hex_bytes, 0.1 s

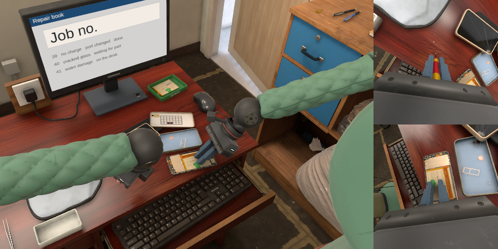R 73 803 649, -64 74 -22, -33 0 95, 13. L -125 759 545, -25 92 30, 56 -11 82, 13. Base. Camera 824, 3 71 70, 100 -4 0

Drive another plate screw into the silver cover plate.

800800800800800800E0D7FD8757E58BF6C060AFFF800800800
